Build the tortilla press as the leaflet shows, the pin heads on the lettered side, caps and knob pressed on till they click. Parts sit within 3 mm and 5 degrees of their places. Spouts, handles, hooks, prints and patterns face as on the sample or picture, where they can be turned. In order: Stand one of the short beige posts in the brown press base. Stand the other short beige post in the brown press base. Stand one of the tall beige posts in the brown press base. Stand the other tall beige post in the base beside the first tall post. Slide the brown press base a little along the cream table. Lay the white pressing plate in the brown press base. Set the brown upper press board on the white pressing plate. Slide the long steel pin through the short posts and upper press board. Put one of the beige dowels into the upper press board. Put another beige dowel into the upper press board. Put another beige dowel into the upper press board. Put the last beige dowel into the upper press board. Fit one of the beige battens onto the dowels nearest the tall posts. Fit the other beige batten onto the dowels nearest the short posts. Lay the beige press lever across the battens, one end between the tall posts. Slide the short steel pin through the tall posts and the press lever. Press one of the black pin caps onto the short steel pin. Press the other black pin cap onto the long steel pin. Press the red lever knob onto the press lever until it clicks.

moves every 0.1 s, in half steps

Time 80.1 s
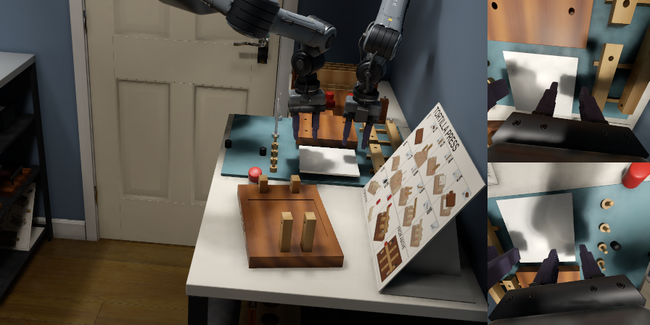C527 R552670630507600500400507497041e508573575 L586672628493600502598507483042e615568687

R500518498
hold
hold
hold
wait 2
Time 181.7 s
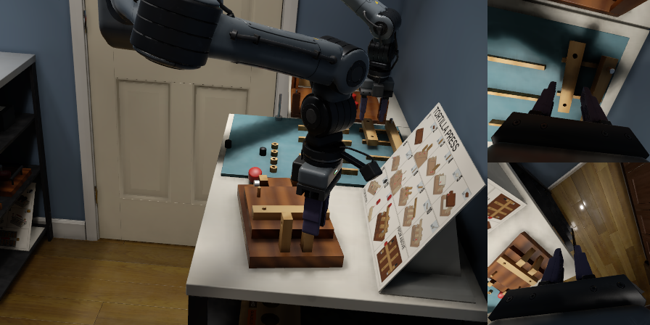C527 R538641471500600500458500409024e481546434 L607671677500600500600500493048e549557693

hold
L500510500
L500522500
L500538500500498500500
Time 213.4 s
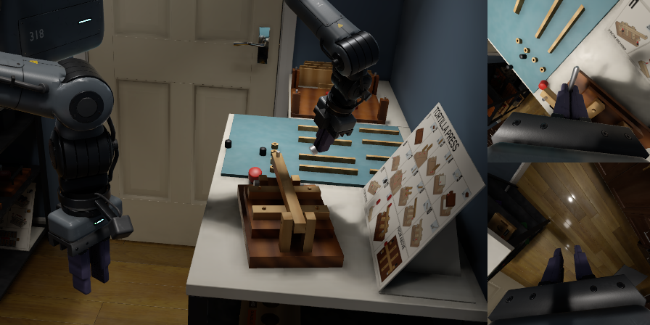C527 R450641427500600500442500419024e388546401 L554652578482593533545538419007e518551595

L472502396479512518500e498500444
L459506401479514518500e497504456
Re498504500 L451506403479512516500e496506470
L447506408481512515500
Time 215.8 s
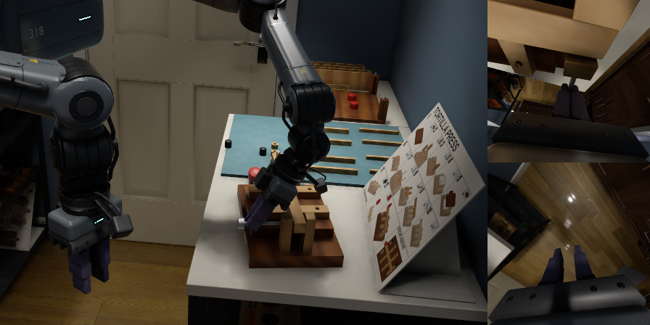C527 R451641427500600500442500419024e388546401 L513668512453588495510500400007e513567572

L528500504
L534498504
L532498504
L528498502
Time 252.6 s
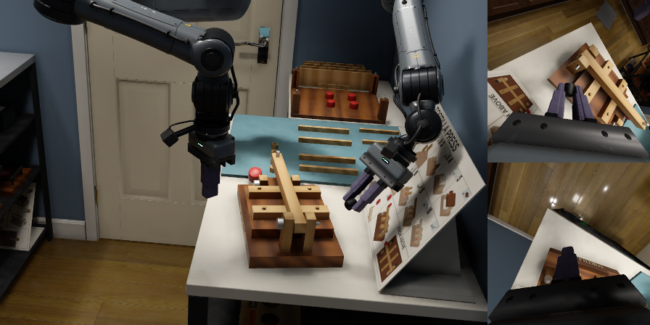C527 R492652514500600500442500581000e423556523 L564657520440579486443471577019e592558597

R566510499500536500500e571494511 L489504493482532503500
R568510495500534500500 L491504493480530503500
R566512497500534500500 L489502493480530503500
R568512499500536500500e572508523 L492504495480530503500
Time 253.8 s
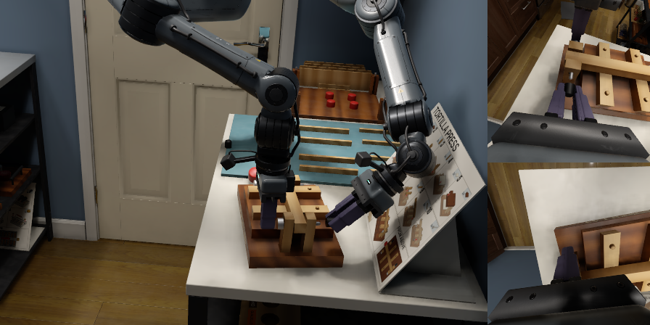C527 R521668513500600500491500600000e458567536 L555667516429570493491500600019e580571589

hold
R502500500 L500500500
hold
hold
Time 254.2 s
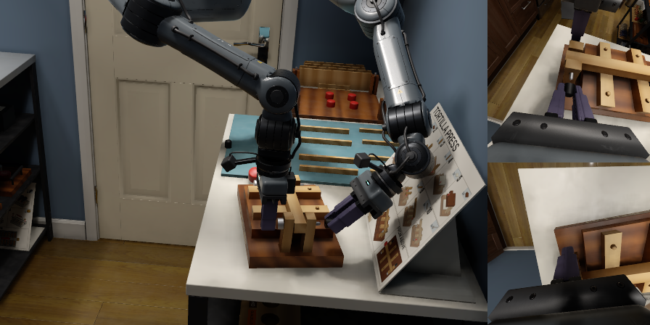C527 R521669513500600500491500600000e459568537 L554668516429571493490500600019e580572589

R504500502 L492500499
R506500504 L486500499
R506500506 L484500499
R502500502 L484500499
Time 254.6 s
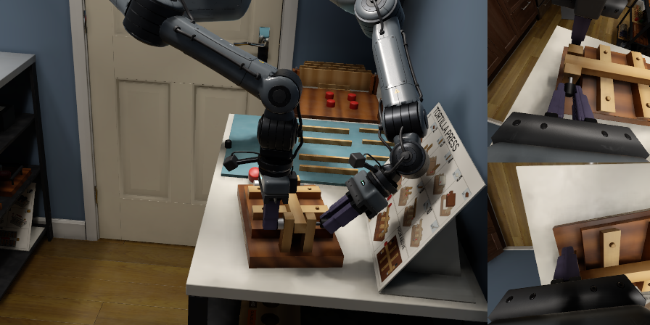C527 R522669514500600500491500600000e460568538 L551668516429571493490500600019e580571588

L484500497
L484500497
R504500502 L488500499
R508498503 L490500499
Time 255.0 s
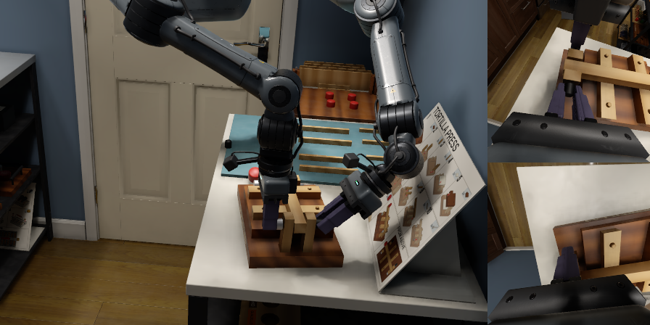C527 R522669513499600500491500600000e460568538 L549668515430571493490500600019e580571588

R514498505 L484500499
R518496505 L476500500500500502500
R523496506 L472500498
R525496508 L468500498
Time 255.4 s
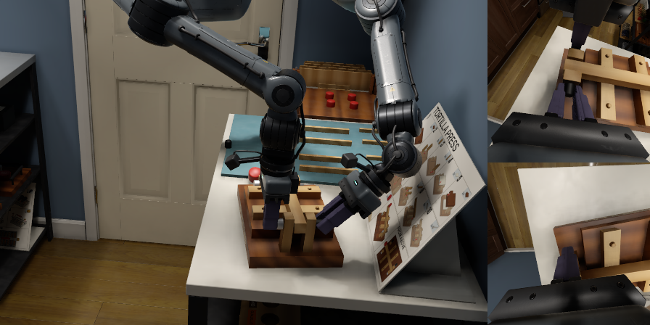C527 R522669513498600500492500600000e462568539 L548668515431572492489500599020e580570588

hold
R523498508 L470500498
hold
hold
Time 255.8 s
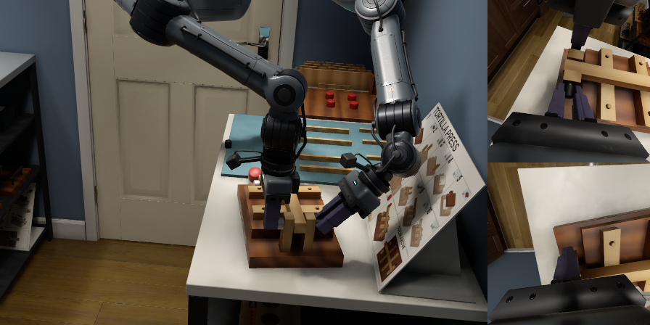C527 R522669513497600500492500600000e463568539 L548668515431572492489500599019e580570588

R517500507 L476500498
R508500505 L482498497
R502500502 L488498499
R498502500 L494498498498500504510
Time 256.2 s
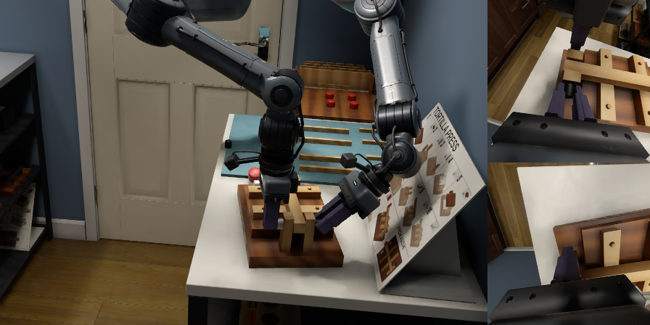C527 R522669513499600500491500600000e461568538 L548668515430571493490500600019e579570588

R498502500 L496498498
hold
R498500500
hold
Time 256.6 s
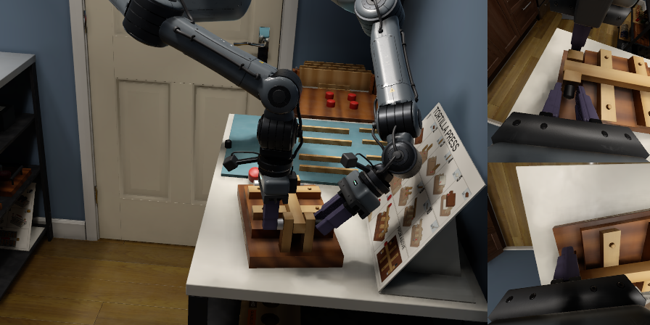C527 R522669514500600500491500600000e460568537 L548668515430571492490501599029e580571588

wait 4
R498500498
hold
hold
R498500500
hold
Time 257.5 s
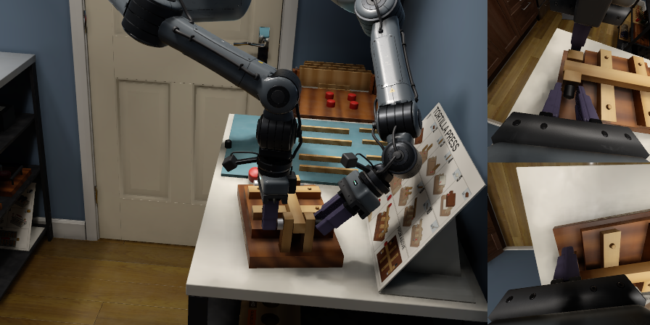C527 R522669513500600500491500600000e459568537 L548668515430571492490501599029e580571588

R498498500 L498498500
R494486498 L506494502
R490470499 L514484501
R490452499 L524472502
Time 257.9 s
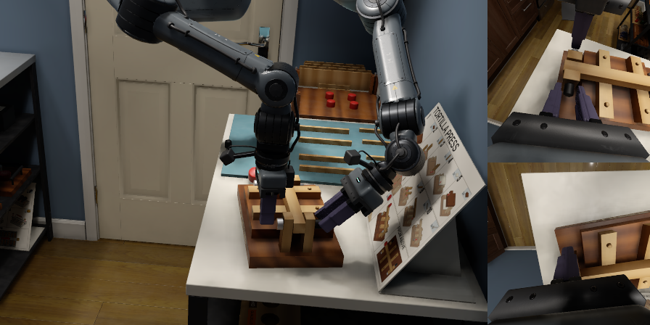C527 R520664513500600500491500600000e457566535 L550665515429570492490501599029e581569589

R488440501 L528462502
R464444501e448458470 L522466502
R434458501e423452463 L512476501
R410472500e411458462 L502488502
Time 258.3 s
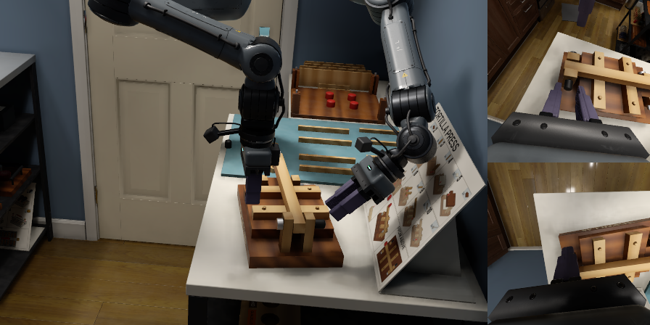C527 R509653513500600500491500600000e446557529 L554659516429570492490501599029e584564590

R402482503e403470467
R400486505e400480475
R398486505e399482483
R400484503e399482487
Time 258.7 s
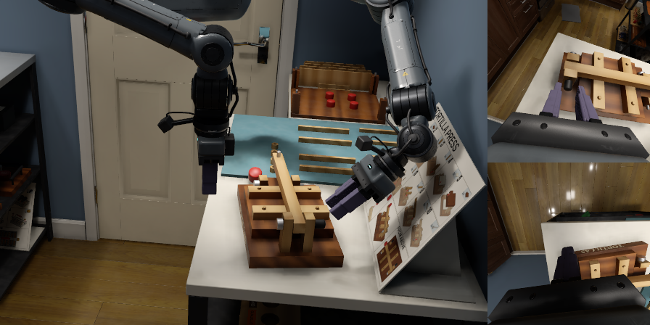C527 R487650514500600500491500600000e423551523 L554659516429570492490501599029e584563590

R400486503e402488497
R400486503e402484503
R400486503
R400486503
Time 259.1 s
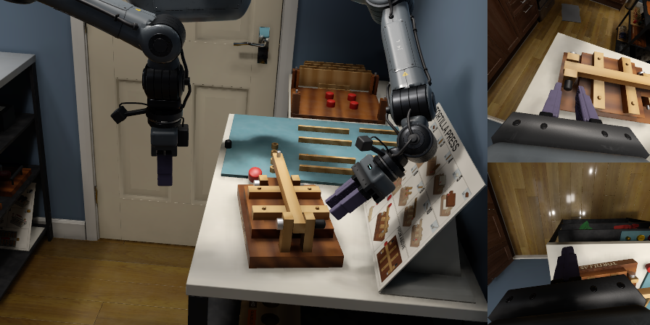C527 R465647515500600500491500600000e401548524 L554659516429570492490501599029e584564590

R400486501
R400486501
R400486503
R402486503e409492543
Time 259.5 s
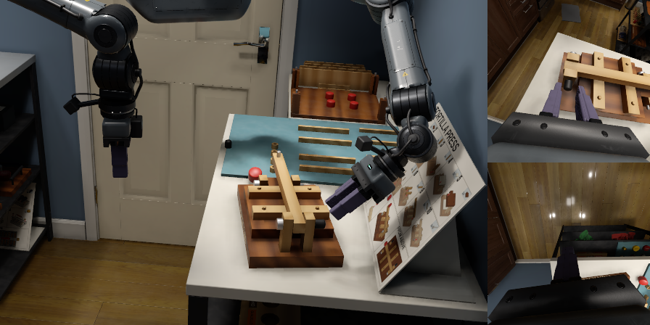C527 R443643516500600500491500600000e379547530 L554659516429570492490501599029e584564590

R408486503e421488544
R430488503e440496536 L500500500
R456494501
R480500501
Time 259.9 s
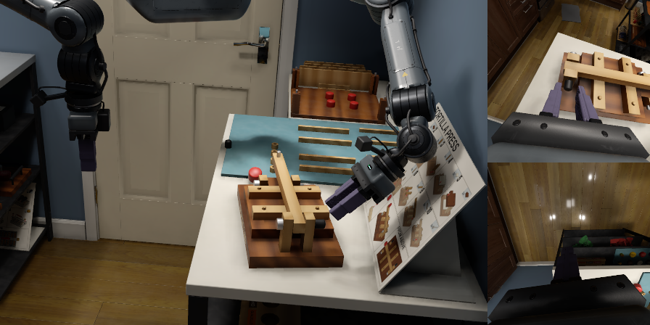C527 R429641516500600500491500600000e365546538 L554659516429570492490501599029e584564590

hold
hold
R500500498
B499499501
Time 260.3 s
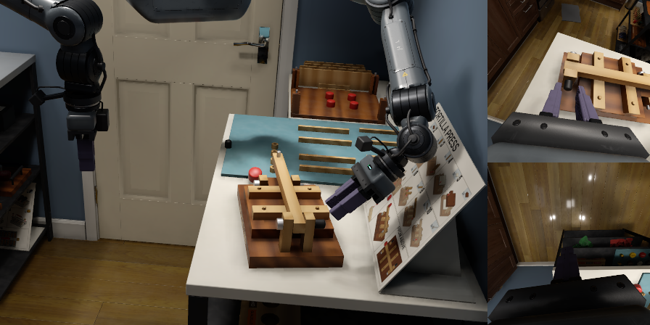C527 R429641516500600500491500600000e365546539 L554659516429570492490501599029e584564590

R500500500 B492499505
B479499512
B464498520
B453496526
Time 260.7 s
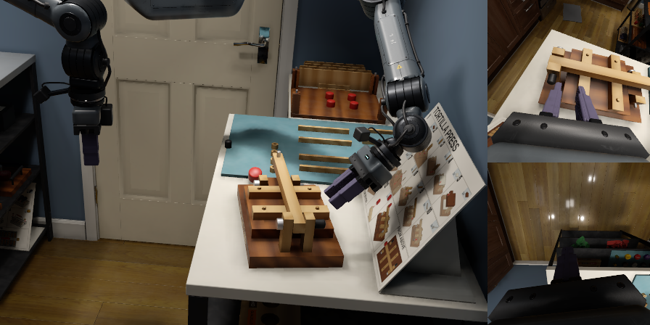C527 R430641525500600500486500599000e365546543 L555658530430571489485501599029e582564602

B446495531
B443495533
B445495531
B451496527
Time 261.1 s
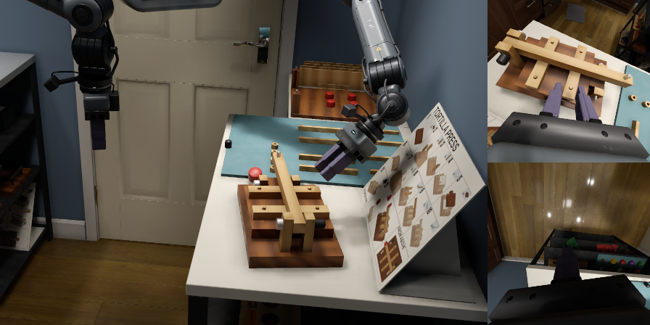C527 R429641544500600500477500597000e363546555 L553659561431570483476500597029e574564635

B462497522
B475498515
B490499506
hold
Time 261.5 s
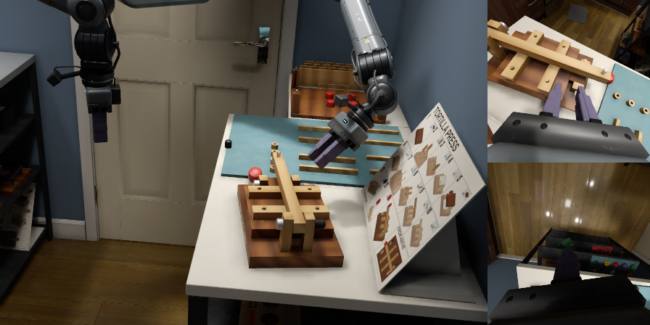C527 R428641551500600500473500596000e361546561 L551659573432570480472501596029e568564651

hold
hold
hold
hold
